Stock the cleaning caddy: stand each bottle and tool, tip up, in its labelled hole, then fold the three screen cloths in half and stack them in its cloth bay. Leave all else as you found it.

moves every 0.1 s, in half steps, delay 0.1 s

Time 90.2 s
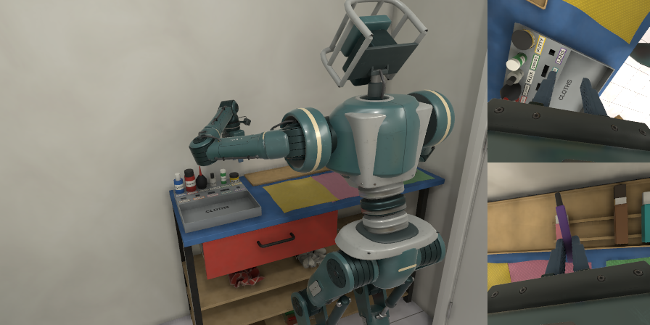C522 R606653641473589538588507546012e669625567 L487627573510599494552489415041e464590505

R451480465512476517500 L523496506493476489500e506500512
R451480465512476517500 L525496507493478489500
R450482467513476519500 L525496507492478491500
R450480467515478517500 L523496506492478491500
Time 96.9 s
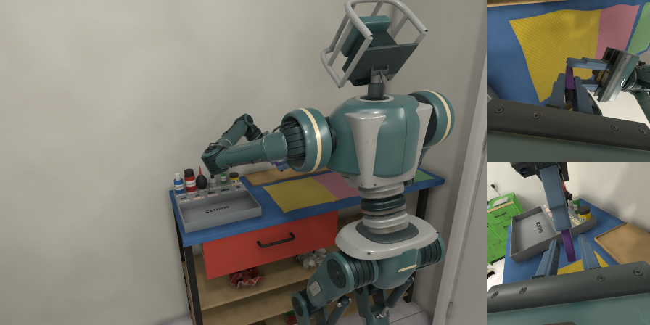C522 R527641583404526503503500600031e648643552 L526636584556583500583444498013e471602513

R520494498 L490486500500500500497
R537490502 L482478500502502501497
R555488509498504499500 L474476497502508504497
R569492520495510493500 L471482494503514505497
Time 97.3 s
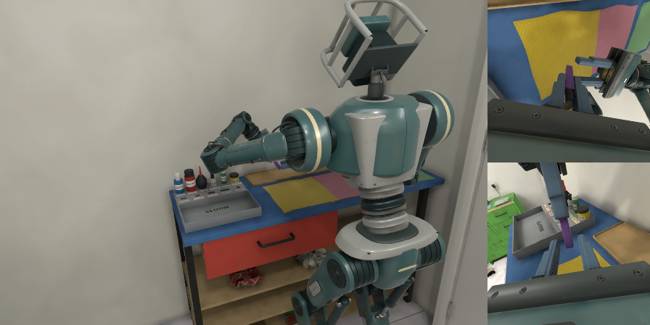C522 R533639584404526503503500600031e652643552 L523633584555583500583445497013e471601513

R575496538492516488500 L471488492506520508497
R575500551489520486500 L475494490508522509497
R575502556487522484500e540486499 L476500491507522511497
R574504558488522483500 L478502489507524511497
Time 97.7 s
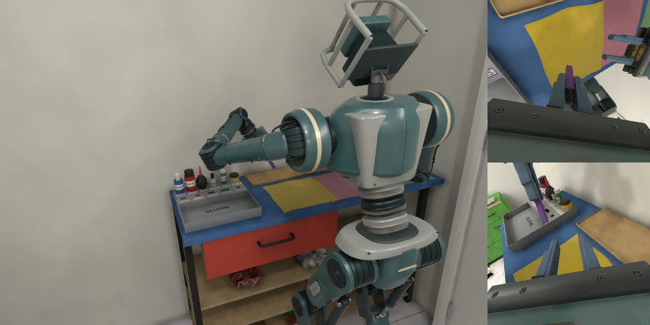C522 R549639592407535513516506599031e663640552 L517631582550586496585450483013e470598513

R574504558488522483500 L479502491507524511497
R575504556487524484500 L479504491507522511497
R575504556487524484500 L478504492507522511497
R577504558488522483500 L478502489507524511497
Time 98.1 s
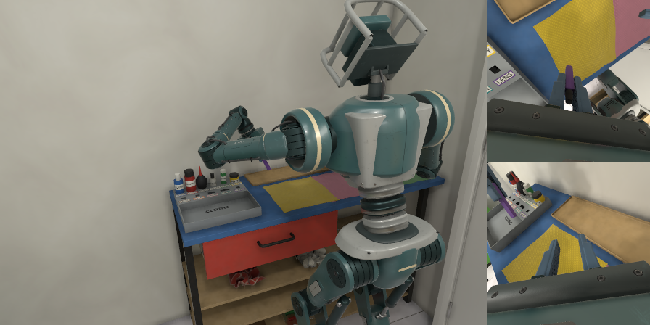C522 R565640604416548524534512593031e671637552 L512632580542590492584458466013e469597513

R577502558488522483500 L478502489507524511497
R578504556487524481500 L479502491506522508497
R577508555487524481500 L478502492508522509497
R576512552488524483504 L478502492507522511497
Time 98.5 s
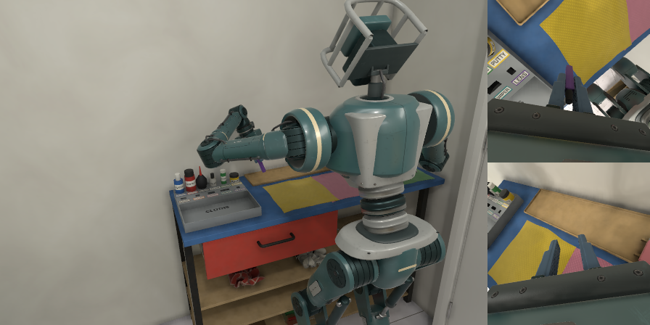C522 R581641617428561533551515585031e678631555 L508632578534593491579466450013e469595512

R576516552487524484500 L478502492507524511497
R578520550487522484507 L478504492507524511497
R576520549488522483500 L479504491508522509497
R577520548488524483504 L479502491508522509497
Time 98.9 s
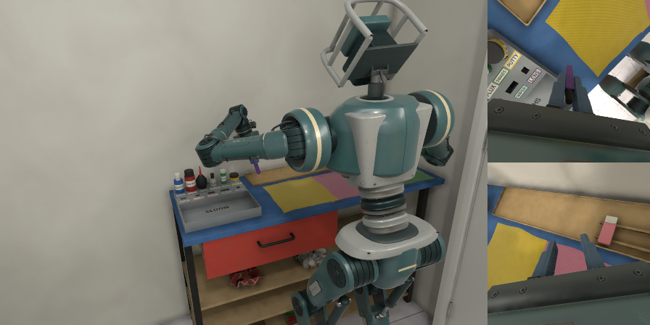C522 R598644628441572537566515574039e682626557 L503633576525596491572475435013e468594511

R577520548488524483500 L478502492505522509497e492486491
R579520549488524483503 L477504494505524509497
R579520549488524483500 L475504495507524511497
R579520546488522483504 L476506498508522509497
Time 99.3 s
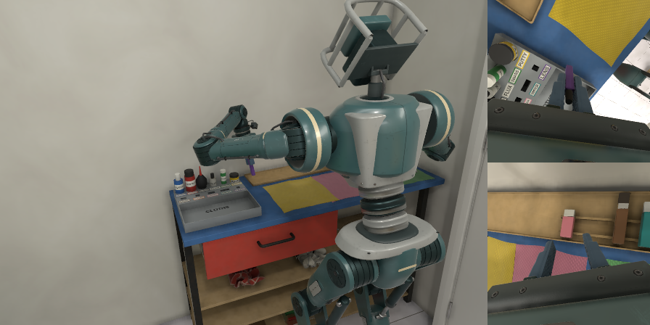C522 R614648638458582539579512560046e684622560 L498633574517598492561483422013e466592509

R577520545487522481500 L476508501508522509497
R579520546485524483503 L473512504507522511497
R576520546487524484500 L470514509507522511497
R574524545490522484503 L465520518507522511497
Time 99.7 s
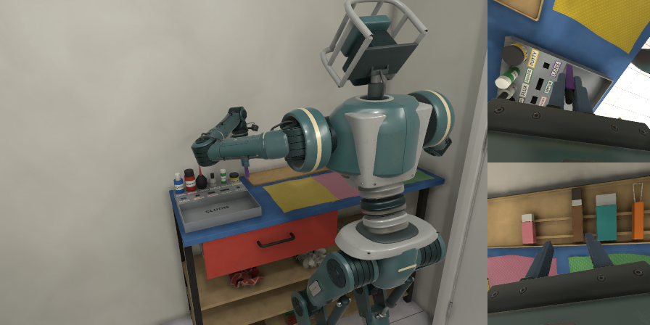C522 R631653648475590536589507544053e683618564 L493635575508600495548492413013e465592507

R567536544490520484500 L460530530508524509497
R548548539492516488500 L463540532506520508497
R523556529 L473544524505514507497
R503552518500502497500 L486540514502508504497
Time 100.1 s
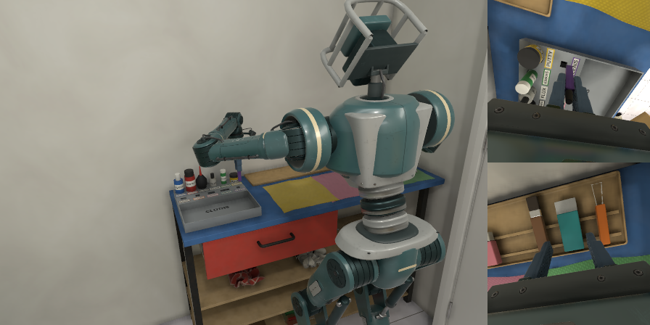C522 R643661657488594532595501532056e678616569 L485642580501600499535498406013e466593508

R498538512 L495530506502504501497
R498522506 L499518502502500501497
L500508500502498501497
L500500500500500500497
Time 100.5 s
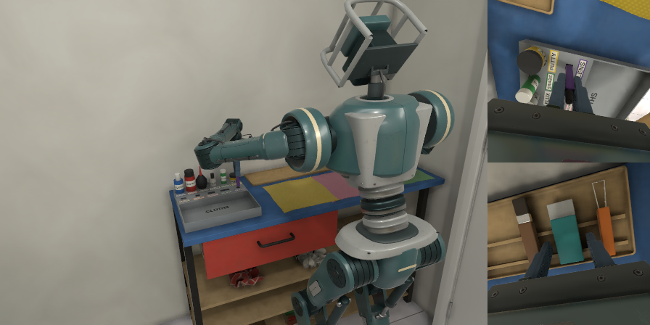C522 R643668659489594533595500532056e674618570 L484648582500600500532500405013e467595509

R500500500 L500498500500500500497
L500498500500500500497
L500500500500500500497
L500500500500500500497
L500502500500500500497
L498504499500500500497
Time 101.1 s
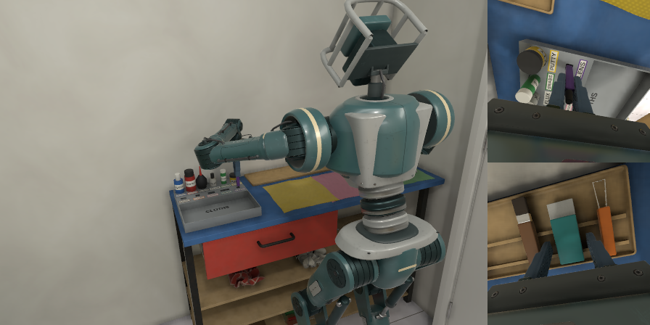C522 R643668659489594533595500532056e674618570 L484648582500600500532500405013e467595509

L497508497500500500497
L497510497500500500497
L500512500500500500497
L500512500500500500497
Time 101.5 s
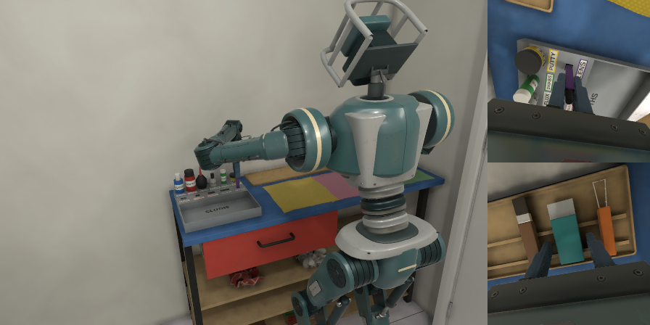C522 R643668659489594533595500532056e674618570 L483649581500600500532500405013e466596508

L500512500500500500497
L500510500500500500497
L500510500500500500497
L500512500500500500497
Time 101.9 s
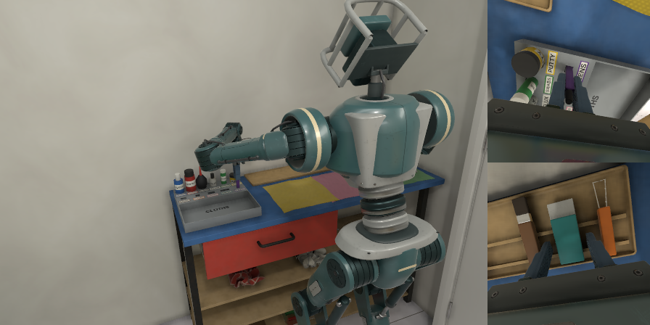C522 R643668659489594533595500532056e674618570 L483652581500600500532500405013e467597508

L500512500500500500497
L500512500500500500497
L500512500500500500497
L500512500500500500497
